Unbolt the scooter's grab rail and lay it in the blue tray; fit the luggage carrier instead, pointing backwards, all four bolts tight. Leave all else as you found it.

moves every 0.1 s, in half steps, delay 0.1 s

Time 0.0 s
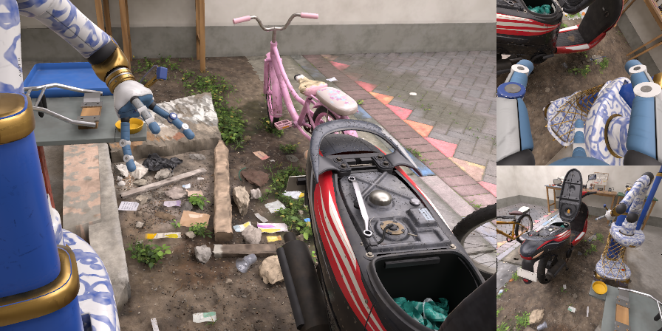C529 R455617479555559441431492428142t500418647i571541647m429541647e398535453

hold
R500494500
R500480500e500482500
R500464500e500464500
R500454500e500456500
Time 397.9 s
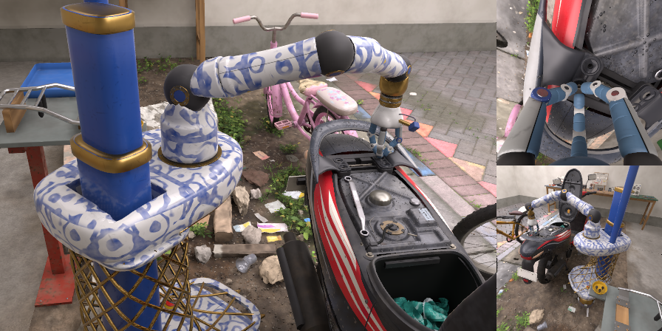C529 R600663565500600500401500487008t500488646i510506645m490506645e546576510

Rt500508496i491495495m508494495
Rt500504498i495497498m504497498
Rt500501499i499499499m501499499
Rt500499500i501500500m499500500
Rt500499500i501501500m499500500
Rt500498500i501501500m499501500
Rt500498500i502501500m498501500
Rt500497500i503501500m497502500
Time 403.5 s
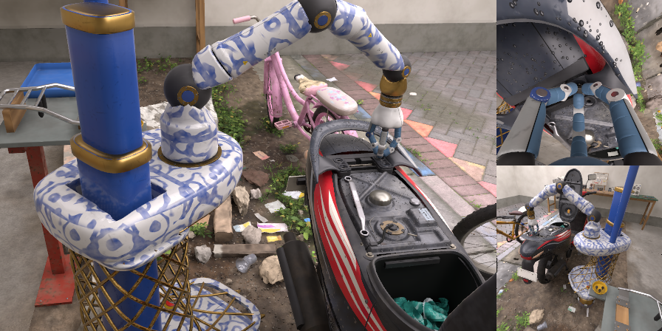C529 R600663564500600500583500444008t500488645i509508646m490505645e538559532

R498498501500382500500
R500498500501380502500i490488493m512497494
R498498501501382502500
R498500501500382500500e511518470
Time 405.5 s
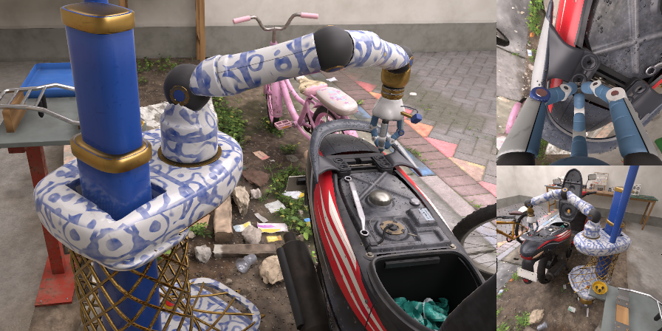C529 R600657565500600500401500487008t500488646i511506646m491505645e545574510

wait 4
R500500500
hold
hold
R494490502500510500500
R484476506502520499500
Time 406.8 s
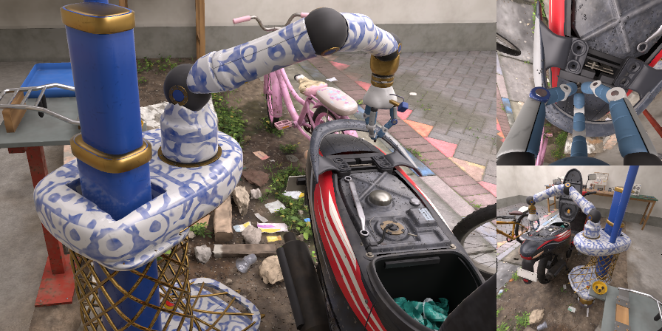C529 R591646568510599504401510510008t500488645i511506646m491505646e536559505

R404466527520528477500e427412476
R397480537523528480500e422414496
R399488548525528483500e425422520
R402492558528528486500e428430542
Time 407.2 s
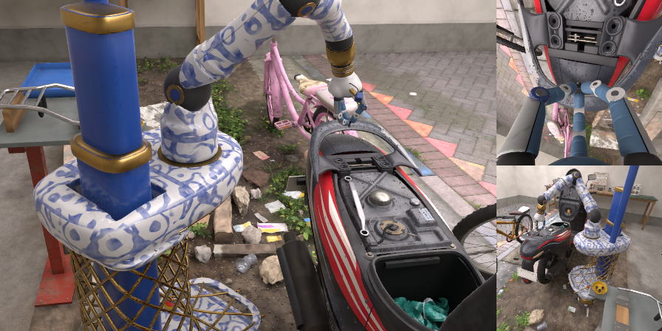C529 R570641576528595515408522533008t500488645i511506646m491505646e520540505

R408492571532526491500e433438558
R413492580534526497500e436446569
R417492585532526504500e449462566
R417490588530526511500
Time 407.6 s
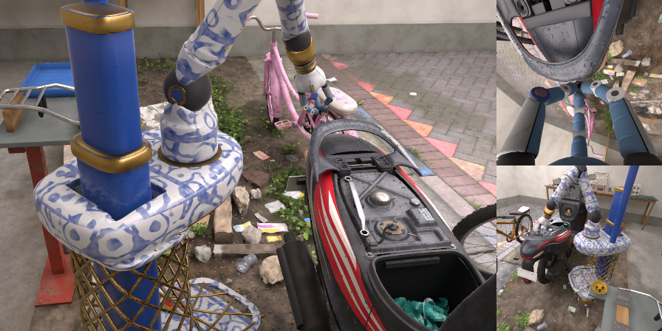C529 R551639593537588530418515555008t500488645i511506646m491505646e506528519

R416492583527526519500
R414492577524526522500
R408494574521526524500e493498535
R404494570519526525500e498500531
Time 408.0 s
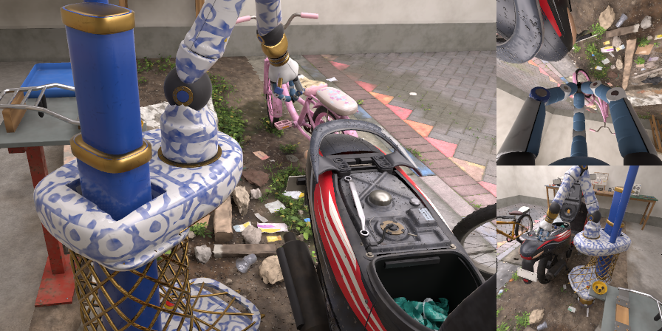C529 R532638610531587539430493571008t500488645i511506646m491505646e501526529

R402496564518526527500
R397496558516524528500
R396498551515524529500
R393498545513526531500
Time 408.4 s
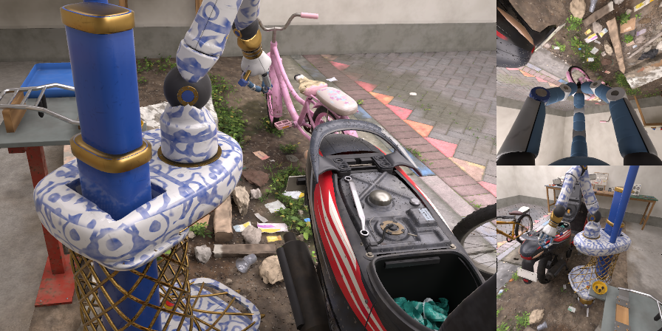C529 R509637623522587545449471581008t500488645i511506646m491505646e498526537

R390500537512526529500e486502533
R389500530511526531500
R386500524509526532500
R384502519506526532500
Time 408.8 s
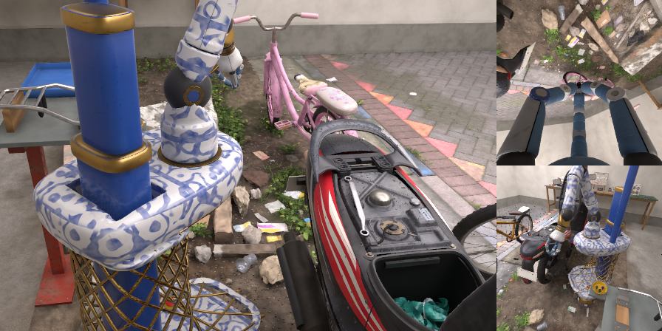C529 R485637630512587548474456586008t500488645i511506646m491505646e494526544

R384502513501524531500
R385502507493524532500e501514541
R384504500486526530500e511522549
R384506492480526525500e507526557
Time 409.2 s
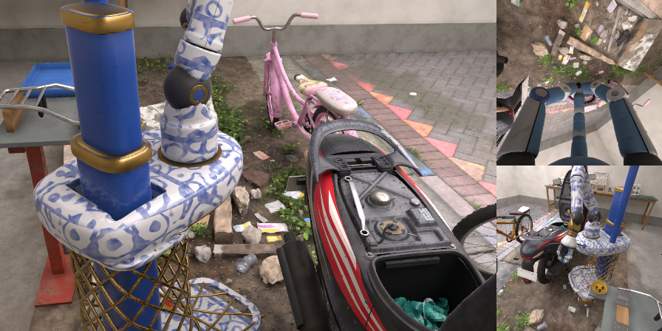C529 R459637632502590544501456590008t500488645i511506646m491505646e492528553

R385506486474526522500
R385506480472526519500
R388510475469526513500
R394514473468528509500e464538574
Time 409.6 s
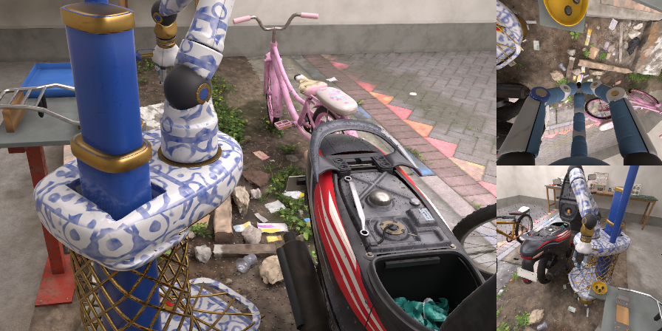C529 R434639627496597525525477594008t500488645i511506646m491505646e488534568

R404526472469528503500e456544578
R417538471470528499500e448550574
R435550477476526497500
R449558481482524497500
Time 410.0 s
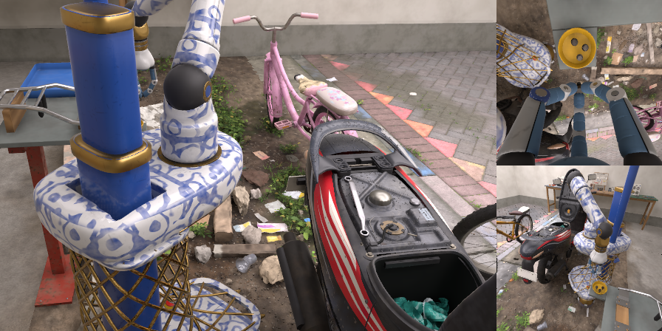C529 R416647621499600504545497589008t500488645i511506646m491505646e477545583

R463558485490524498500
R475552490499522498500t501509495i487491491m508496495
R483538493501514502500
R490524495
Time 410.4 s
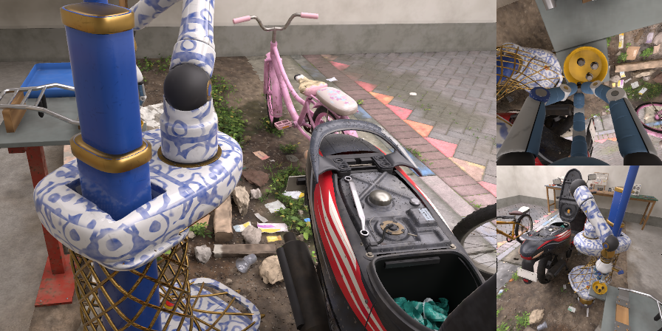C529 R409658618500600500558500582008t500488645i510506646m491505645e469550589

R496510498
R499502498
hold
hold
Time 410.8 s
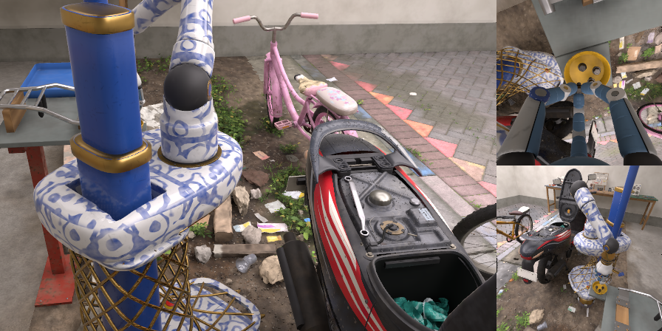C529 R409660618500600500558500581008t500488645i510506646m490505645e469551590

hold
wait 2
R500508500
R500516500
R502526499e498516513
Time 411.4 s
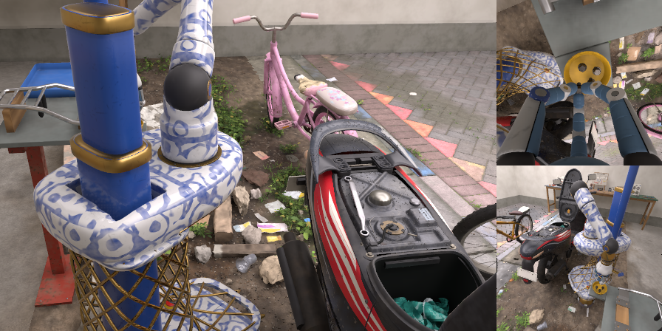C529 R409662618500600500558500581008t500488645i510506646m490505645e468552590

R502532499e496518514
R502530499e494516511
R502520499t501510495i488489492m508497496e495510507
R502510499e498506504
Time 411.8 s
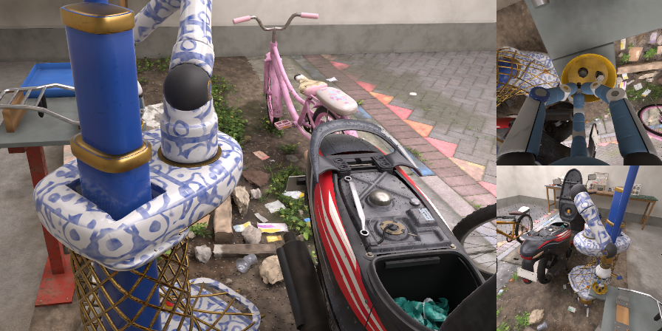C529 R409668618500600500558500581008t500488645i510506646m490505645e467555593

hold
hold
hold
R500500500t501507497i491491494m506499498
R500504500t501506497i493492495m504500499
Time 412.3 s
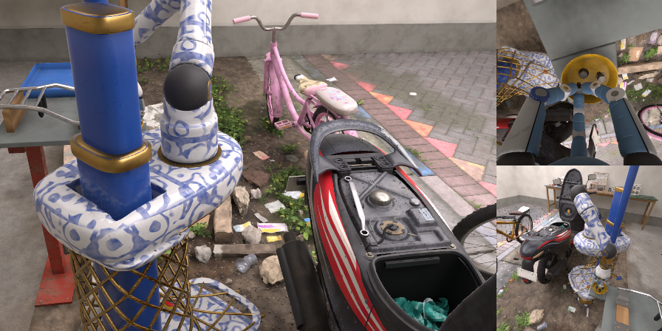C529 R409668618500600500558500581008t500488645i510506646m490505646e467555593

R500506500t501505498i494493496m503501499
R500506500m502501499
R500506500t500504498i495494496
R500508500i495494497
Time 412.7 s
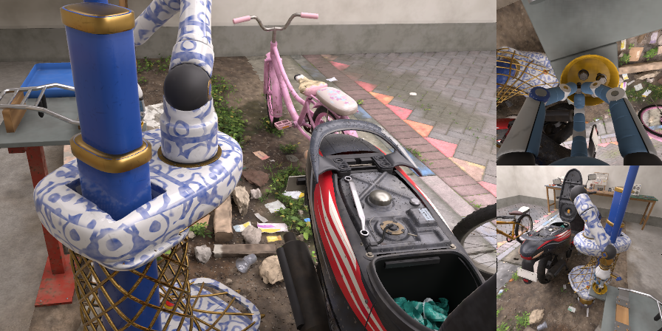C529 R409670618500600500558500581009t500487646i510506646m490506646e467556594

R500498500i496495497m501500499
Rm501500500
Rm501499500
hold
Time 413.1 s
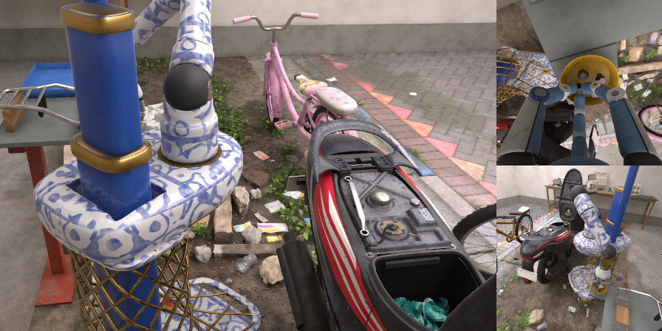C529 R409669618500600500558500581009t500487645i511506646m489507646e467556593

hold
hold
Rt500503499i497497498
Rt500501500i499499500m501500500
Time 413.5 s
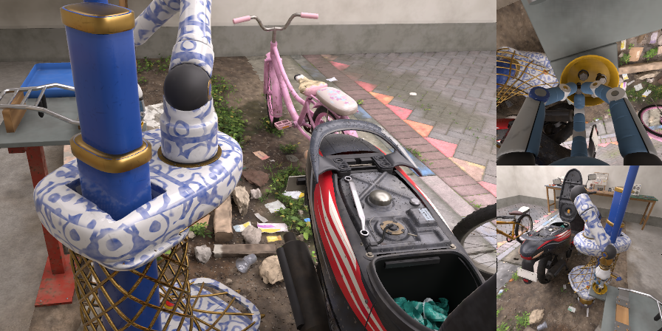C529 R409669618500600500558500581009t500487645i511506646m489506646e467556593

Rt500499500i501500500m499500500
Rt500498500i501501500m498501500
Rt500498500i502501500
Rt500498500i502501500m497502500
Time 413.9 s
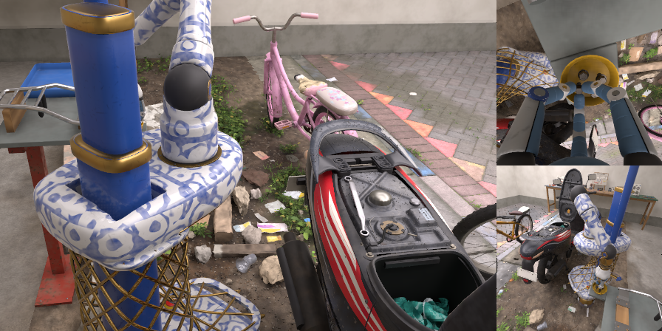C529 R409669618500600500558500581013t500485646i512507646m488507646e467556593

Rt500498500i503501500m497502500
Rt500498500i503502500m497502500
hold
hold
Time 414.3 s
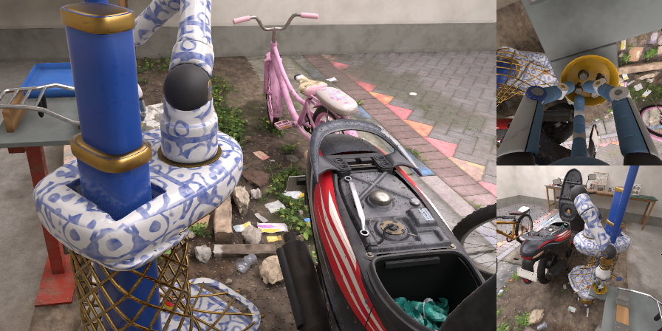C529 R409669618500600500558500581019t500483646i515509646m485509646e467556593

Rt500499500
hold
Rt500499501
hold
R500494500
R500488500
R502482499
R502478499
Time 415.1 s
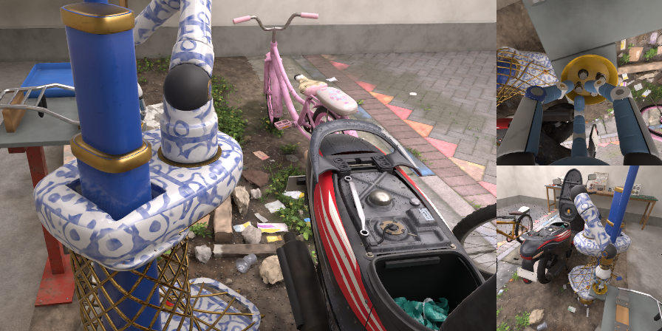C529 R409668618500600500558500581021t500481647i516509646m484509646e467554592

R500474500
R500470500
R500462500
R501458502
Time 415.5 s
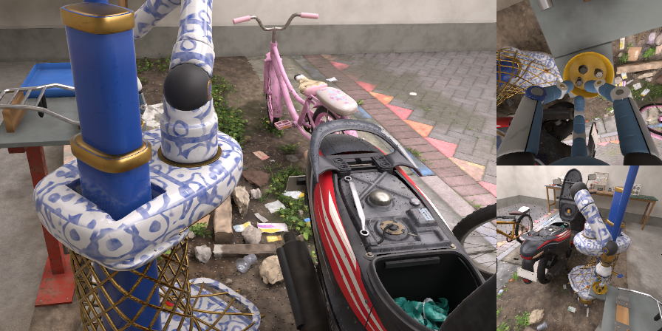C529 R409661618500600500558500581021t500481647i516509646m484509646e469551590

R500460500
R500468500
R500482500
hold
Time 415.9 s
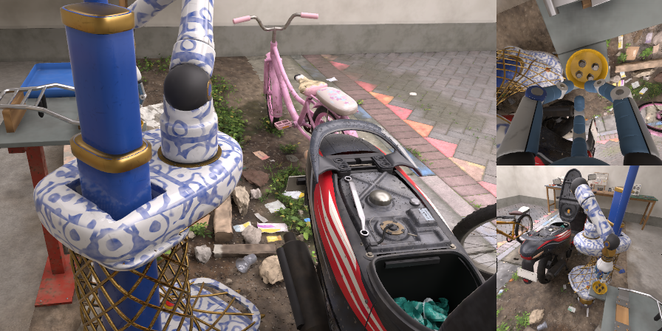C529 R409654618500600500558500581021t500481647i516509646m484509646e470547587

hold
hold
Rt500495501i505503502m495503502
Rt500477506i520512506m480511506
Rt500455505i539523505m461522505
